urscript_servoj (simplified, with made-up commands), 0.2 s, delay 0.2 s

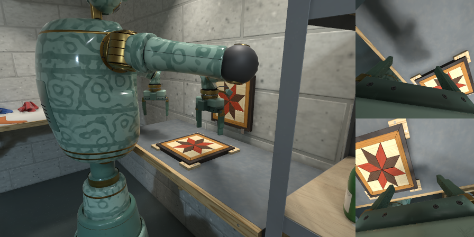R joints 81 63 -92 128 -134 100 35, 353 -258 1005, 0 0 -100, -1 -100 0, 110. L joints 79 41 -92 125 106 -105 -17, 342 138 992, 0 0 -100, 70 -71 0, 110. Torso joints 413. Base. Camera -226 -869 1275, 55 79 -26, 81 -58 -2
right: servoj([1.4117, 1.0956, -1.6019, 2.2273, -2.3383, 1.7467, 0.6149])
right: rq_move(0)
left: servoj([1.3718, 0.7104, -1.6126, 2.1898, 1.8530, -1.8260, -0.2935])
left: rq_move(1)
set_torso([0.413])
set_base([0.000, 0.000, 0.0000])

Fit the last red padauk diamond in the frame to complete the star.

right: servoj([1.4924, 1.2708, -1.5712, 2.2022, -2.2517, 1.7939, 0.3833])
left: rq_move(0)
set_base([0.000, 0.000, -0.0001])
